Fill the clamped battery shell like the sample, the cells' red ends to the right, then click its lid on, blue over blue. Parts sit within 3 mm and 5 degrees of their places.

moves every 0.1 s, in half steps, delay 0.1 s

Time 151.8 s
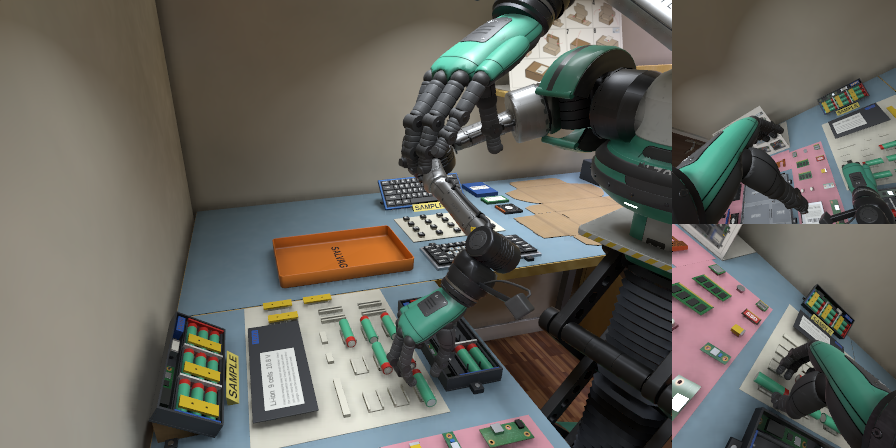C524 R530620380501600501402501480026t514526624i524567625m506567625r490540566l478539559e548554468 L531527365500600500590500543096t515512623i521394624m504394625r487393622l472396602e603524323

R502518499
R502522499499498502500
R501522498
R498514499
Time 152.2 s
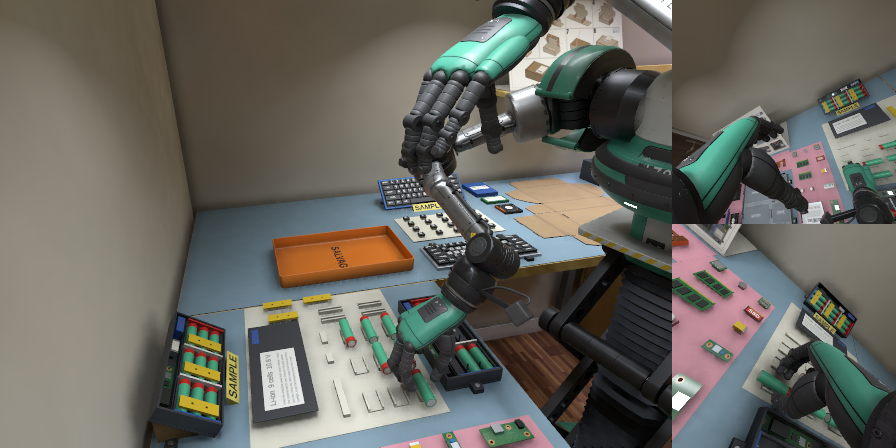C524 R530623380500600501402501479026t514526624i524567625m506567625r490540566l478539559e548556468 L531527365500600500590500543096t515512623i521394624m504394625r487393622l472396602e603524323

R500508500
hold
hold
hold
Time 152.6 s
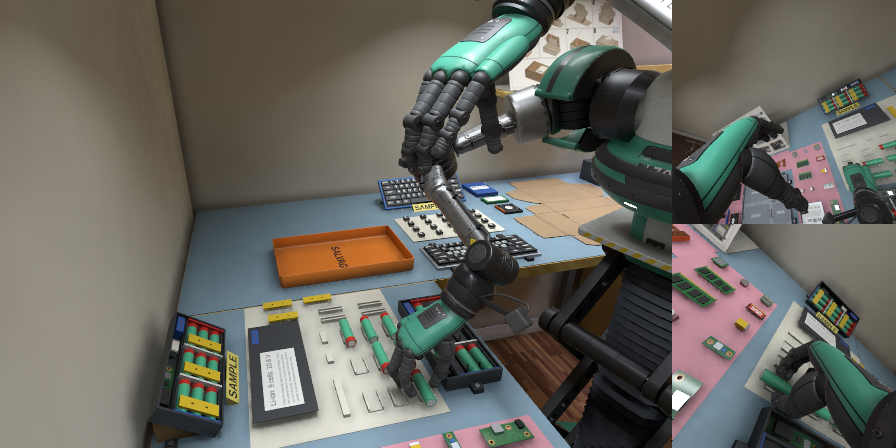C524 R530625380500600501402500479026t514526624i524567625m506567625r490540566l478539559e549557468 L531527365500600500590500543096t515512623i521394624m504394625r487393622l472396602e603524323

R500498500t501505500i500496500m500496500
hold
Rt501505500i500496500m500496500
Rt500499500i500496500m500495500
Ri500496500
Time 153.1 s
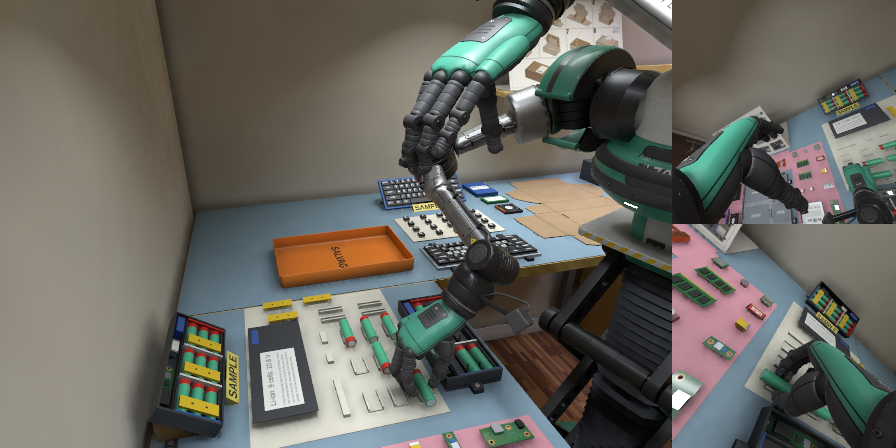C524 R530625380500600501402500479019t515529625i524563625m506562625r490540566l478539559e549557468 L531527365500600500590500543096t515512623i521394624m504394625r487393622l472396602e603524323

Ri500496500m501500500
Ri500495500
Rt501504499i500499499m500499499
Rt501509498i499498499m500496499r500500499l501500499
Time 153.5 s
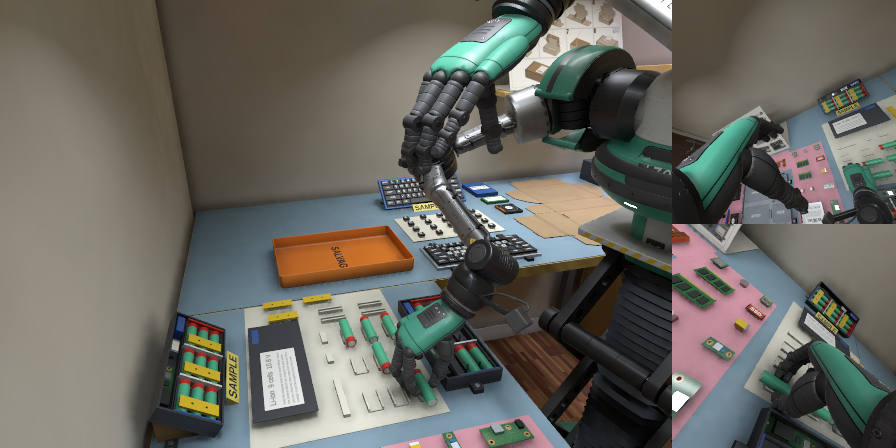C524 R530625379500600501402500479018t515527625i524559626m507562625r490540566l478539559e548557468 L531527365500600500590500543096t515512623i521394624m504394625r487393622l472396602e603524323

Rt501509498r500500497l501500498
R502494501i499497499m500496499l501500497
R502486501i499496499r500500497
R500468500t500507498i499495498m499495498r500500497l500500498
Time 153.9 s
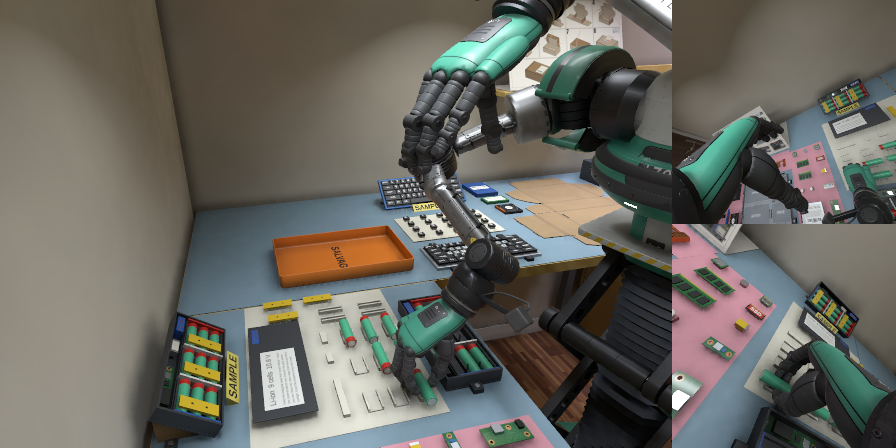C524 R530624380500600501402500479014t515530624i524560625m507560625r490540563l479539557e548556468 L531527365500600500590500543096t515512623i521394624m504394625r487393622l472396602e603524323

R500446500t500508498l500501498
R506436508504500495500t501510498i499495499m499495498r500501497l500501498e489470509
R517440526505500489500e490468520
R531454549508502481500t501512497i499494498m500494498r500501497l501501498e495474538
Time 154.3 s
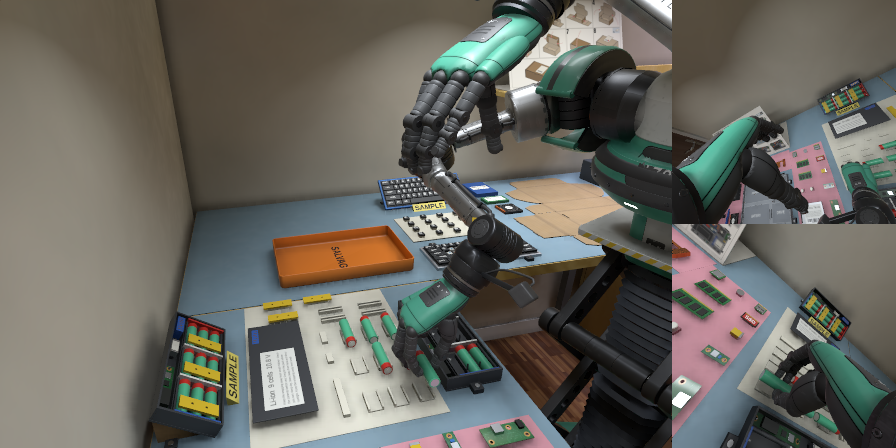C524 R531614381502600502402502479014t515531624i523560625m506559625r490541560l478540554e547553469 L531527365500600500590500543096t515512623i521394624m504394625r487393622l472396602e603524323

R547474573512502472500e502484555
R559490589514502467500t501513497i499493498m500493498r500501498l500501498e508488565
R565496597515502463500e513488569
R562504592515502465500
